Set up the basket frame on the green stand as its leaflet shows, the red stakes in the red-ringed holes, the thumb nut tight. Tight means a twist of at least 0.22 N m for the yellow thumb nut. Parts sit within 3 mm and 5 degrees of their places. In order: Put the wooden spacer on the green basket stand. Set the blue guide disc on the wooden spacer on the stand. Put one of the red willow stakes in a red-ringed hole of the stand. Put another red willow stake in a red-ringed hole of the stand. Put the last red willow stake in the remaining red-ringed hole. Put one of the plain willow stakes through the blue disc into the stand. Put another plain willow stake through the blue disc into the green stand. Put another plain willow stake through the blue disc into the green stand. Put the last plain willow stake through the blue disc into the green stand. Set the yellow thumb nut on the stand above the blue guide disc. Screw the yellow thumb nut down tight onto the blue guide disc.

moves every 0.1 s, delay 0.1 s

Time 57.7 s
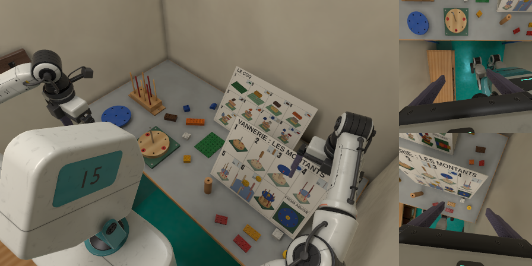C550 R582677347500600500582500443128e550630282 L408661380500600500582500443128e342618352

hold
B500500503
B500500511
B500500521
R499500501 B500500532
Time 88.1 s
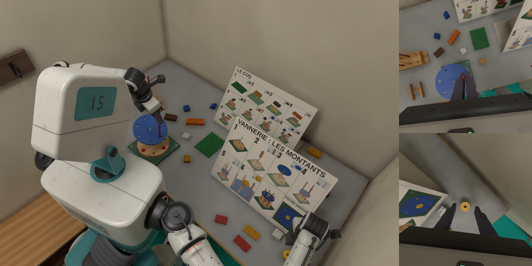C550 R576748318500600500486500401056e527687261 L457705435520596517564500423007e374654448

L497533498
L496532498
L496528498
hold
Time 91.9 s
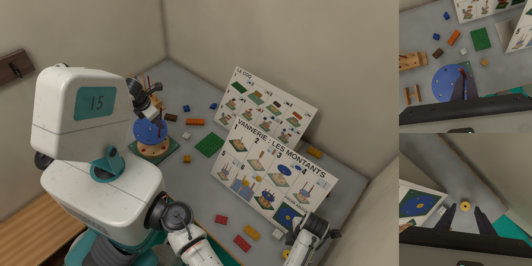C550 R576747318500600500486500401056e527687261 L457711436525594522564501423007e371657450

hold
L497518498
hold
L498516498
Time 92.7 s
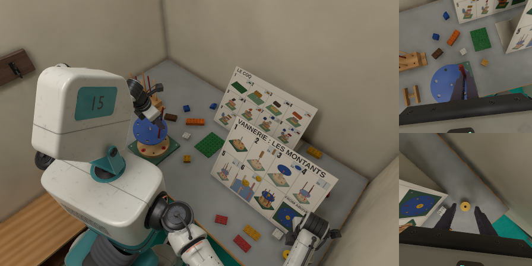C550 R576748318500600500486500401056e527687261 L457711436525595521563500423007e371657450

L500457500
L500456500e503479490
L500457500e503479489
L500460499e504482490
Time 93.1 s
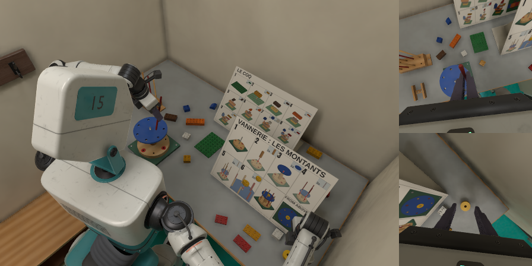C550 R576748318500600500486500401056e527687261 L456695436524595520564500423007e372650447

L500469500
L500479500
L500490500
L500497500
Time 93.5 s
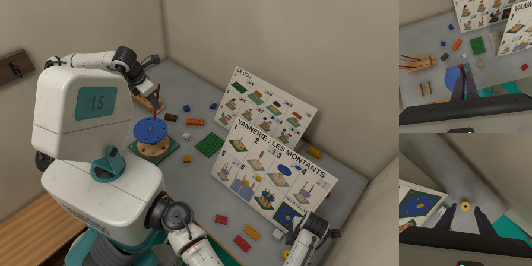C550 R576748318500600500486500401056e527687261 L456682435524595520563500423007e373644443

hold
hold
hold
L498504507
L495509516500498500500
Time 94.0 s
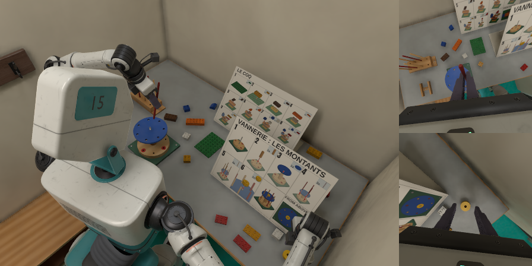C550 R576748318500600500486500401056e527687261 L456680435524595520563500423007e374644443

L490515531501494498500
L485519545503491497500
L482521555504487497500
L480522559505483496500
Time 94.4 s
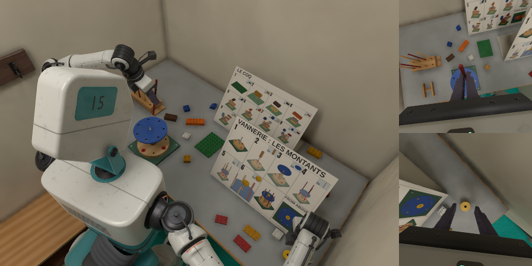C550 R576748318500600500486500401056e527687261 L452686448524594524569500428007e367650446

L479522561506480496500e476515503
L479523562507479496500e481514502
L479524561507478496500e486514502
L479527560508478496500
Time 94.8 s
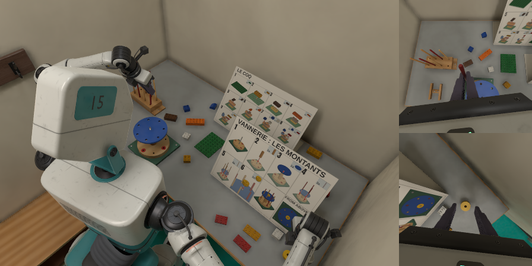C550 R576748318500600500486500401056e527687261 L443696475521590537587500450007e357657448

L479531558508478497500
L481536553508479498500
L485541540507484499500
L490544526505489499500
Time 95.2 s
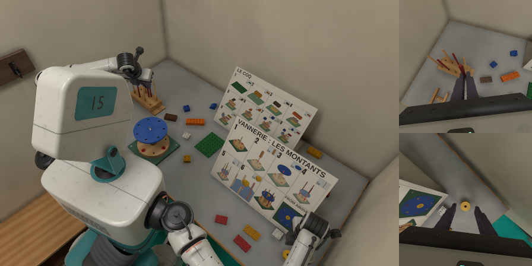C550 R576748318500600500486500401056e527687261 L435708497512586550597500477007e355665450

L495536513
L499524504
L501511499500500500500
hold
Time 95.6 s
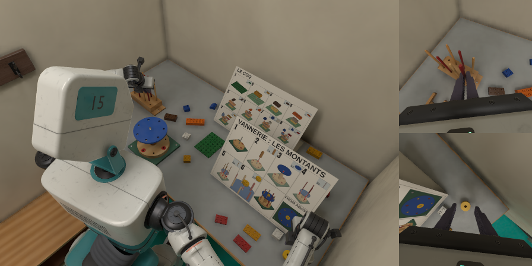C550 R576748318500600500486500401056e527687261 L432725507506583556600500490007e355671452

hold
hold
hold
L500504501
L500507501
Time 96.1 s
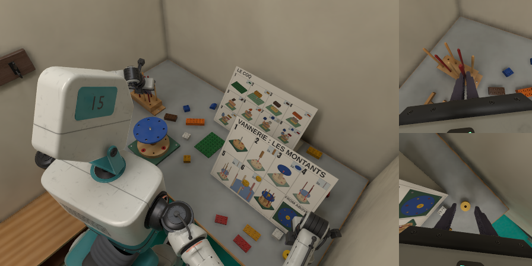C550 R576748318500600500486500401056e527687261 L432726507506583556600500490007e355672452

L500509501
L500509500
L500508500
L500508500
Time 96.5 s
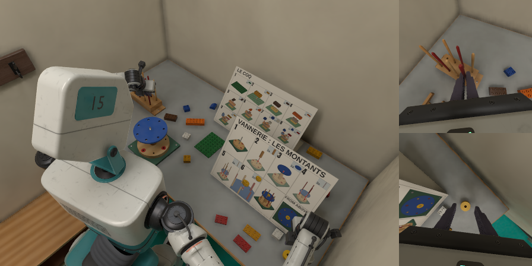C550 R576748318500600500486500401056e527687261 L432729507506583556600500490007e355673452

L500509500
L500510500
L500511500
L500512500
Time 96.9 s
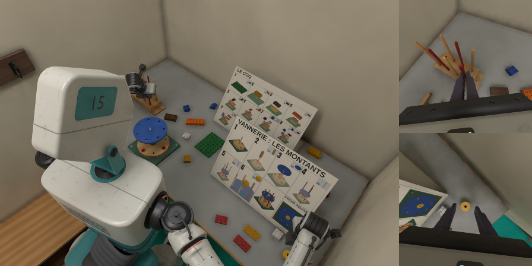C550 R576748318500600500486500401056e527687261 L432733507506583556600500490007e355675452

L500512500
L500510499
L500505499
L500502500
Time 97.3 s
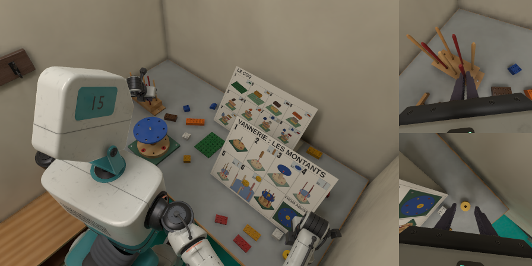C550 R576748318500600500486500401056e527687261 L432738507506583556600500490007e355677453

hold
hold
L500500500500500500518
hold
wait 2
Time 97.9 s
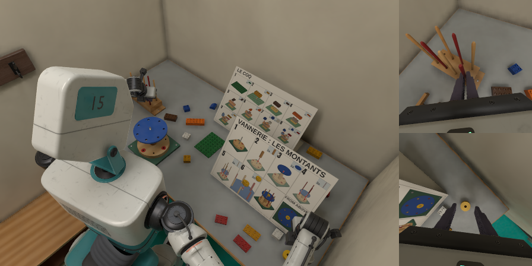C550 R576748318500600500486500401056e527687261 L432739507506583556600500490007e355677453

hold
hold
L500499500
L500495500497500500500
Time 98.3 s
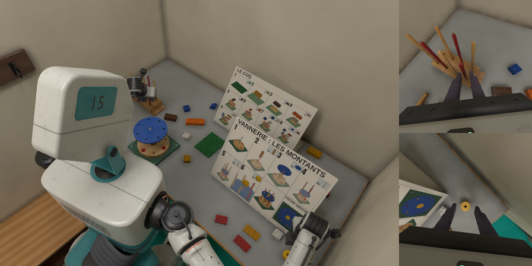C550 R576748318500600500486500401056e527687261 L432739507506583556600500490025e355677453

L500490501494500501500
L500483501490500502500
L500477501487500502500
L500475501485500501500
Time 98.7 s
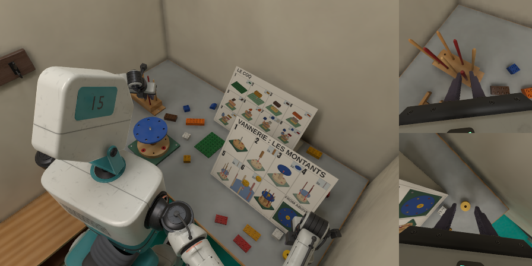C550 R576748318500600500486500401056e527687261 L432734507504587549600501490025e357675453

L501475500485500501500
L501481500488500501500
L500487500492500501500
L500494500
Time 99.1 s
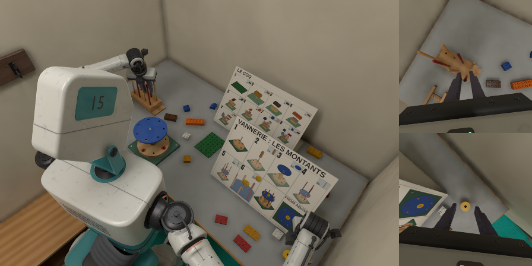C550 R576748318500600500486500401056e527687261 L432724507503596529600500490025e364670453

L500498500
Le500495499
L500500500500499500500
hold
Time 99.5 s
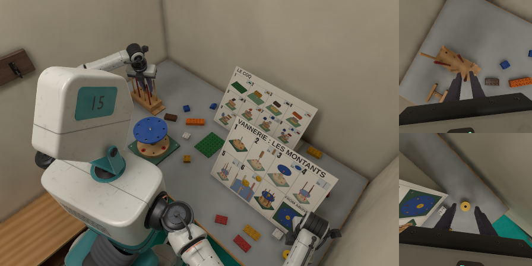C550 R576748318500600500486500401056e527687261 L432723508502597526600500490025e366669453

hold
L499500499
L499500497500500500476
hold
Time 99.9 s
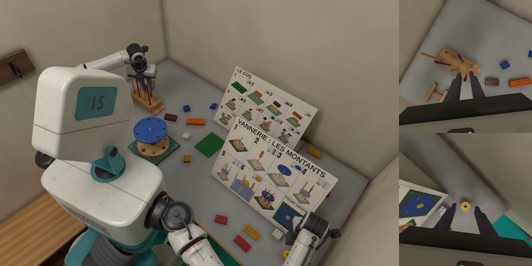C550 R576748318500600500486500401056e527687261 L432723507502597526600500491025e366668453

hold
hold
hold
hold
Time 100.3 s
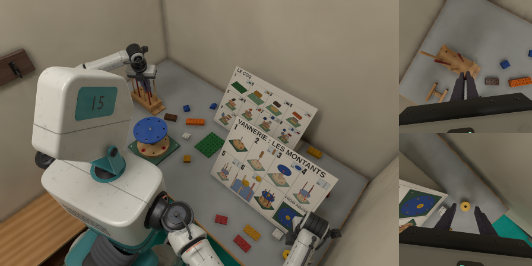C550 R576748318500600500486500401056e527687261 L432722507502597526600500491007e365668453

L500499500
L500493500
L500482500
L500466501
L501453500500501500500
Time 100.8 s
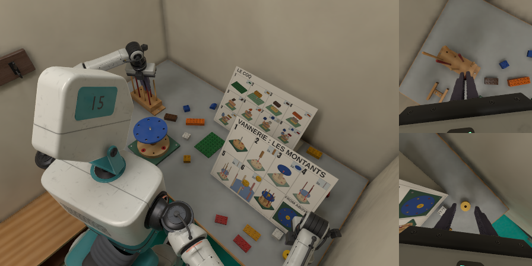C550 R576748318500600500486500401056e527687261 L432719507502597526600500491007e366667453

L504452493500504501500
L506458483500507501500
L511467466501514500500
L516475451501521500500
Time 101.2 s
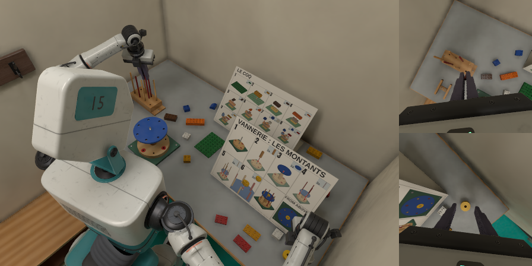C550 R576748318500600500486500401056e527687261 L433699503503597526599501485007e370658450

L519482442500523500500
L521487439499523500500
L522489438499522500500
L522489437499521500500
